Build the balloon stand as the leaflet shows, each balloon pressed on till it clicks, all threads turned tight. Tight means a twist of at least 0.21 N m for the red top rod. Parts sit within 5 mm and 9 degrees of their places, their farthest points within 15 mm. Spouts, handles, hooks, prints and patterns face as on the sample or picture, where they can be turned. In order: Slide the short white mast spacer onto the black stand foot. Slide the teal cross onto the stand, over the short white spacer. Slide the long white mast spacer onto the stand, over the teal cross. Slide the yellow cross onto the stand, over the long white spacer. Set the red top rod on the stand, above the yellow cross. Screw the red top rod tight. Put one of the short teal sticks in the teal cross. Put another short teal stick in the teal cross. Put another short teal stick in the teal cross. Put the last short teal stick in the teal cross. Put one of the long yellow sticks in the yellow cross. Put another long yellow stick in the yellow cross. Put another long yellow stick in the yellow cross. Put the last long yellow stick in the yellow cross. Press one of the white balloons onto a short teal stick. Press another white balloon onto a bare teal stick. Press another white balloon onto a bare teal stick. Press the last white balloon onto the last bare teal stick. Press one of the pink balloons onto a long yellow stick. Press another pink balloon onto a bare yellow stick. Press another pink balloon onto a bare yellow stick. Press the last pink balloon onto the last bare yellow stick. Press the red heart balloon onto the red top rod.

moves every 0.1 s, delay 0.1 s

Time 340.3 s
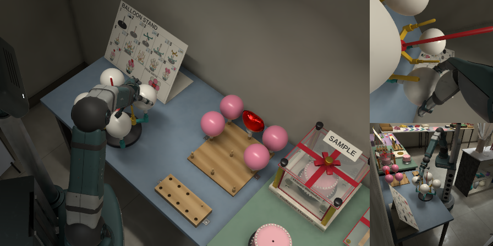C555 R453841528551582526454500589096t509488623i520607624m503606626e432737425

R500479500
R500481500t503500500
R500487500
R501493500
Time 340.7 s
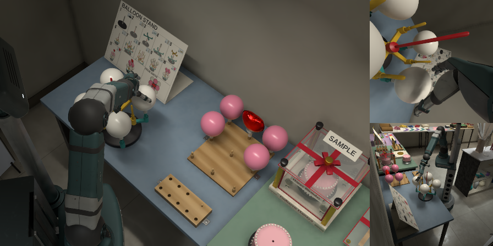C555 R453834528551582526454500589096t514488623i521606624m504606625e431734421

Rt501500500
hold
hold
hold
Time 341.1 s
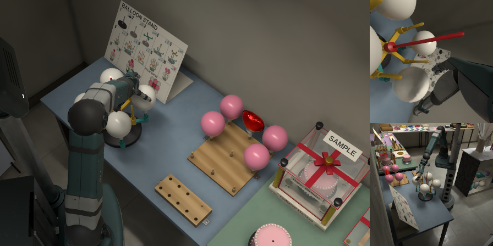C555 R454833528551582526454500589096t515488623i521606624m504606625e431734421

hold
hold
hold
hold
